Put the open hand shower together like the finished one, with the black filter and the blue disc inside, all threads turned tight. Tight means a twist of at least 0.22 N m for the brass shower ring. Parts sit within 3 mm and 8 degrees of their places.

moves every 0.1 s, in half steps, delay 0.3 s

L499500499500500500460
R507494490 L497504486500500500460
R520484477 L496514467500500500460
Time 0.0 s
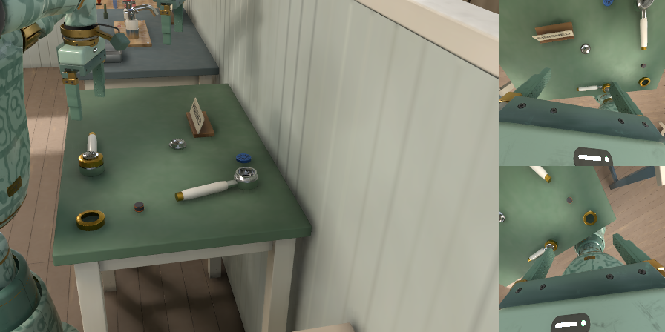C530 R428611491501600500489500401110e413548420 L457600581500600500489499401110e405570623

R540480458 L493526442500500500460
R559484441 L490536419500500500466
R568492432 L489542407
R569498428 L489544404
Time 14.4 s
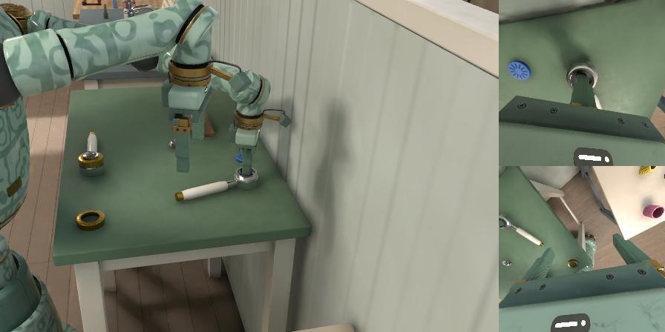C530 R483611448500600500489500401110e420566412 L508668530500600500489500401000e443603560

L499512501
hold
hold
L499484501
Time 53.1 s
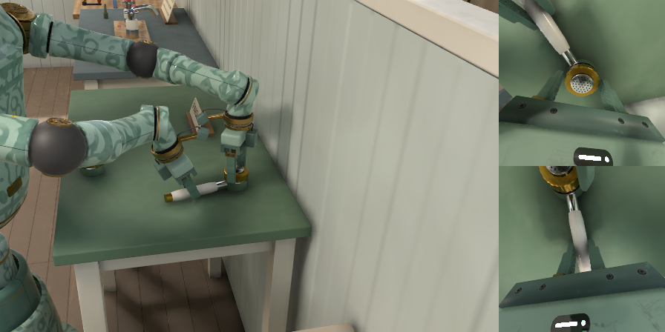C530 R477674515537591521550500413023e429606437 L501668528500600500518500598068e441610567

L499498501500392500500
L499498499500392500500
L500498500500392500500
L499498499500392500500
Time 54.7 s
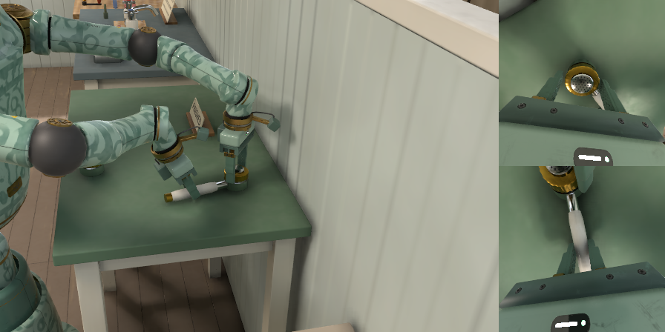C530 R477674515537591521549500413023e429606437 L501668528500600500477500403068e443602569

L499498501500428500500
L497498500499454499500
hold
L499498501500496500500
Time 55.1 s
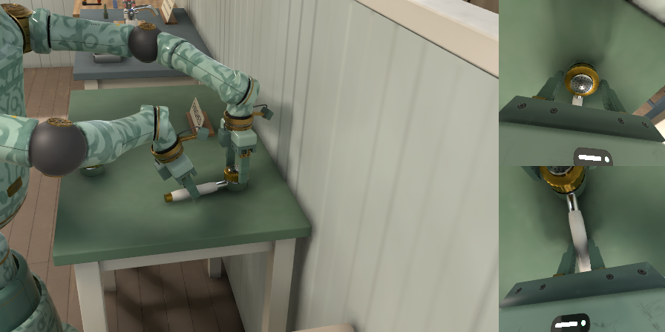C530 R477674515537591521549500413023e429606437 L501668528500600500548500412068e443600568

L500498500
L499498499500500500485
hold
hold
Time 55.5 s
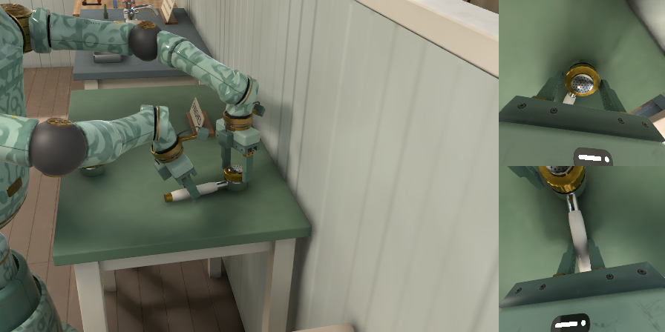C530 R477674515537591521550500413023e429606437 L501668528500600500565500424068e443599568

hold
hold
L500498500500500500490
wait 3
L497498500500520500500
L497498500500542500500
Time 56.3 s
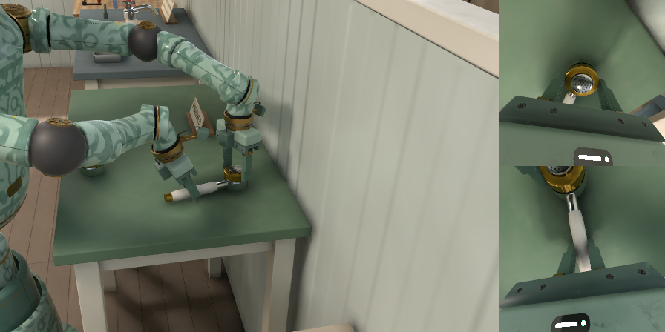C530 R477674515537591521550500413023e429606437 L501668528500600500565500424059e443599568

L497498500500572500500e500502500
L500498500500594500500
L500498500500606500500
L499498501500608500500
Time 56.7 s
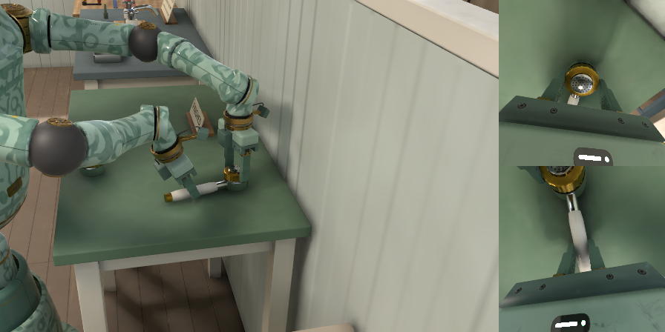C530 R477674515537591521550500413023e429606437 L501668528500600500549500413059e443600568

L499498501500608500500
L497498500500608500500
L499498499501606499500
L499500499501606499500e500506500
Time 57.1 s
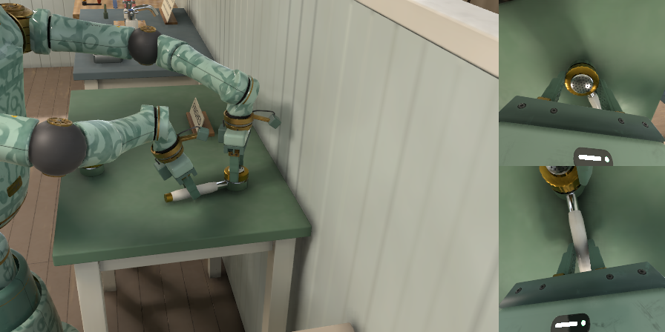C530 R477674515537591521550500413023e429606438 L501668528500600500467499406059e442603568

L500500500500608500500
L499500501500608500500
L499498501500608500500
L499500501500608500500
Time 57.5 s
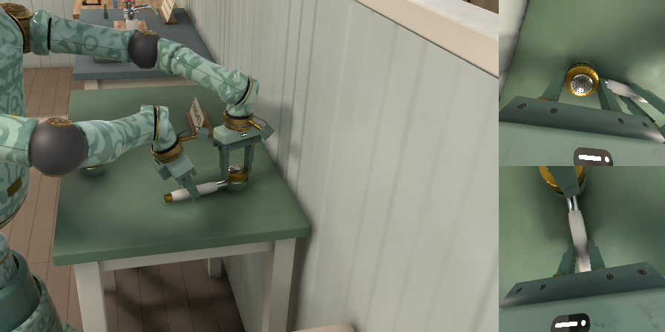C530 R477674515537591521550500413023e429606437 L501668528500600500416500446059e442604568

L499500501500608500500
L500500500500608500500
L500500500500608500500e497502500
L500500500500606500500
